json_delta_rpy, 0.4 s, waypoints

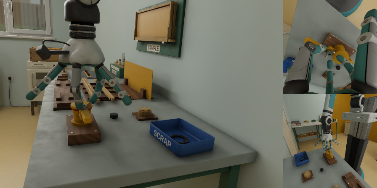R 484 55 106, 0 0 -100, 47 89 0, 42, tips 0 -29 147, 112 -36 130, 17 24 146, -17 24 146, -113 -37 129. Base. Camera 371 -467 257, 45 86 -24, 89 -45 6

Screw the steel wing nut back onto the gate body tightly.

{"arm": {"position": {"x": 0.1, "y": -0.5, "z": -0.9}, "rotation": {"roll": 0.2, "pitch": -0.1, "yaw": 7.4}, "thumb": {"thumb_x": 0.0, "thumb_y": -0.1, "thumb_z": -0.1}, "index": {"index_x": 1.5, "index_y": -0.6, "index_z": -1.7}, "middle": {"middle_x": 0.0, "middle_y": 0.1, "middle_z": 0.0}, "ring": {"ring_x": -0.2, "ring_y": 0.0, "ring_z": 0.1}, "little": {"little_x": 0.1, "little_y": 0.0, "little_z": 0.1}}, "base": {"forward": -0.1, "left": 0.1, "turn_left": 0.0}}
